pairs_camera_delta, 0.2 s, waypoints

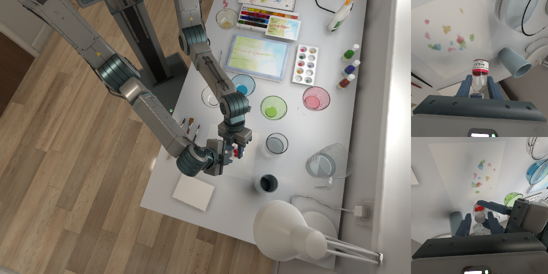R 86 62 739, 59 -1 81, 11 -99 -10, 37. L 109 57 769, 11 74 67, 75 38 -54, 36. Camera 887, -6 -27 -96

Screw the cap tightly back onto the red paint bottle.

R: position x=-15 y=+1 z=-14 rotation rx=+0.2 ry=-0.1 rz=-0.1 | L: position x=+4 y=-2 z=+0 rotation rx=-0.4 ry=+0.3 rz=-0.3 grip=-6
